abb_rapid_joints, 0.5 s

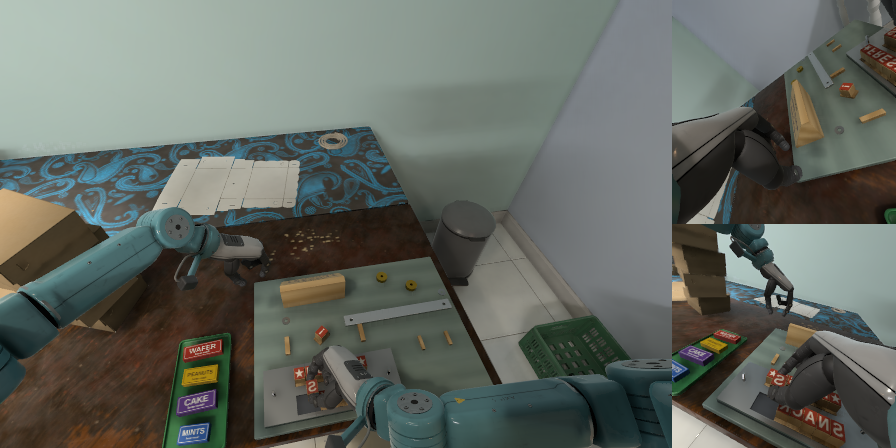R joints 29 37 -87 122 -19 -60 109, 309 -7 838, 6 53 -85, 100 1 8, 8, tips 15 31 124, 15 63 125, 7 44 63. L joints 60 23 -69 62 85 -51 -45, 550 94 849, 0 0 -100, -35 94 0, 17, tips 16 -25 124, 16 -69 126, 6 -43 74. Torso joints 363. Base. Camera 129 -14 1420, 69 -12 -72, -18 -98 0
T_ROB_R: MoveAbsJ [29.4,36.8,-86.8,122.1,-19.1,-59.7,109.1], vmax, fine, tool0;
T_ROB_R: g_MoveTo 7.9;
T_ROB_R: Set_thumb [15.4,30.5,124.1];
T_ROB_R: Set_index [15.2,62.5,125.4];
T_ROB_R: Set_middle [6.6,44.4,62.5];
T_ROB_L: MoveAbsJ [60.1,23.2,-69.1,61.8,85.4,-51.0,-45.3], vmax, fine, tool0;
T_ROB_L: g_MoveTo 16.7;
T_ROB_L: Set_thumb [15.6,-24.7,124.2];
T_ROB_L: Set_index [15.7,-69.3,125.7];
T_ROB_L: Set_middle [6.2,-43.3,74.2];
Set_torso [363.0];
Set_base [0.0,0.0,0.0];

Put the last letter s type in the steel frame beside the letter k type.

T_ROB_R: MoveAbsJ [24.8,33.8,-87.7,115.7,-29.7,-57.0,113.5], vmax, fine, tool0;
T_ROB_R: g_MoveTo 0.0;
T_ROB_R: Set_thumb [16.4,41.1,121.2];
T_ROB_R: Set_index [16.7,52.5,122.5];
T_ROB_R: Set_middle [6.6,44.4,62.4];
T_ROB_L: MoveAbsJ [59.7,22.2,-69.2,59.7,84.8,-50.0,-45.5], vmax, fine, tool0;
T_ROB_L: g_MoveTo 16.5;
T_ROB_L: Set_thumb [15.6,-24.8,124.2];
T_ROB_L: Set_index [15.7,-69.6,125.7];
T_ROB_L: Set_middle [6.1,-43.4,74.5];
